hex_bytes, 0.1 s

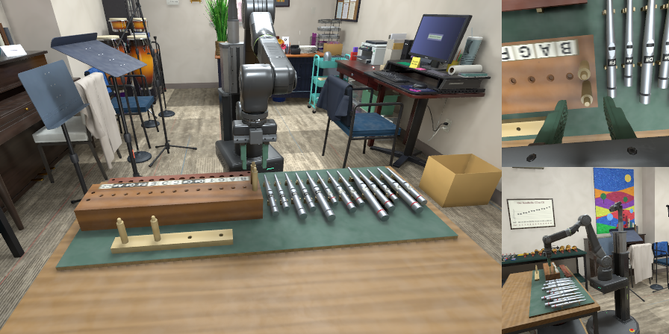R 8 372 694, 0 100 -1, 99 0 10, 44. Base. Camera 541, 0 48 88, 100 0 0

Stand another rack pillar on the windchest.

7E07587C0800800800999800800800
